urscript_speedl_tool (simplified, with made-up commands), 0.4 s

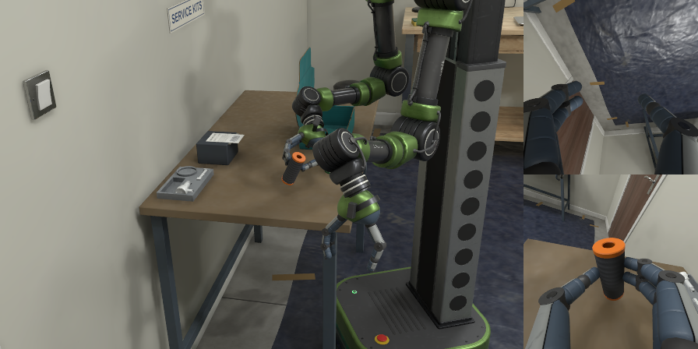R 72 692 1537, -46 40 -79, -86 -43 29, 30, tips 0 -23 145, 12 25 146, -12 24 146. L 161 702 1051, -15 98 -16, 83 3 -56, 79, tips 0 48 146, 12 -48 147, -12 -48 147. Base. Camera 1596, -2 43 90, 100 4 0

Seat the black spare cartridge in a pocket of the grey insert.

right: speedl(in_tool([-0.021, 0.058, 0.020, 0.21, 0.06, -0.68]), a=5)
right: rq_move(224)
right: set_thumb([0.000, 0.000, 0.000])
right: set_index([0.000, 0.000, 0.000])
right: set_middle([0.000, 0.000, 0.000])
left: speedl(in_tool([0.000, 0.000, 0.000, 0.00, 0.00, 0.00]), a=5)
left: rq_move(94)
left: set_thumb([0.000, 0.000, 0.000])
left: set_index([0.000, 0.000, 0.000])
left: set_middle([0.000, 0.000, 0.000])
set_base([0.000, 0.000, 0.000])
